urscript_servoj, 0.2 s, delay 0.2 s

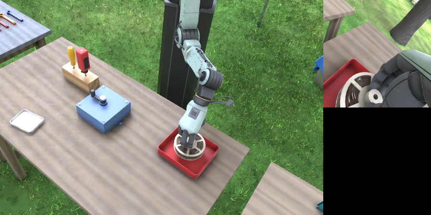R joints -23 6 98 -25 -77 43, 589 145 94, 0 0 -100, 94 -34 0, 23, tips 20 35 148, 31 76 150, 8 76 150, -14 51 67. Torso joints 783. Camera 1288 113 1021, -67 -10 -74, -22 97 7
servoj([-0.4094, 0.1087, 1.7093, -0.4364, -1.3392, 0.7488])
rq_move(205)
set_thumb([0.020, 0.035, 0.148])
set_index([0.031, 0.076, 0.150])
set_middle([0.008, 0.076, 0.150])
set_ring([-0.014, 0.051, 0.067])
set_torso([0.783])

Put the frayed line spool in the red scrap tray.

servoj([-0.4073, 0.0947, 1.6282, -0.4403, -1.2467, 0.7927])
rq_move(237)
set_thumb([0.022, 0.052, 0.143])
set_index([0.029, 0.067, 0.147])
set_middle([0.008, 0.068, 0.146])
